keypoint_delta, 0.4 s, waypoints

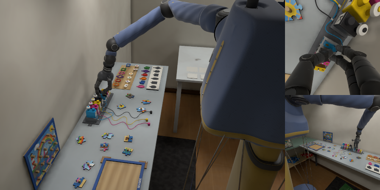R -277 967 1568, -27 96 -7, -90 -28 -34, 0, tips 0 -8 173, 15 17 180, -15 -1 173. Base. Camera 1842, 1 53 85, 100 -1 0

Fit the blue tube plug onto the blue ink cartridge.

R507507484499500521497500536t500526484i500467484m500485492
